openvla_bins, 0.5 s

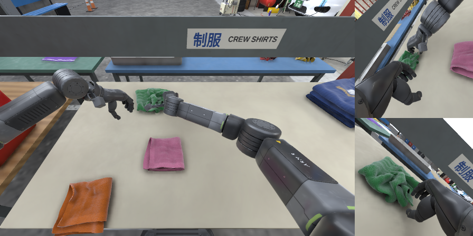R -54 -69 759, -5 37 93, -13 -92 36, 39, tips 15 20 124, 21 74 125, 4 74 125, -12 75 122, -28 76 109. L -227 -21 590, 0 67 75, -65 57 -51, 43, tips 15 -18 124, 21 -76 125, 4 -76 125, -12 -76 121, -28 -78 109. Base. Head 0 45. Camera 1356, 0 -66 -75

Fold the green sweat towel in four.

128 128 128 128 128 128 56 128 132 128 128 123 128 128 123 128 128 123 128 128 124 128 128 128 128 128 128 128 114 128 128 128 128 128 128 128 128 128 128 128 128 128 128 128 128 128 128 128 128
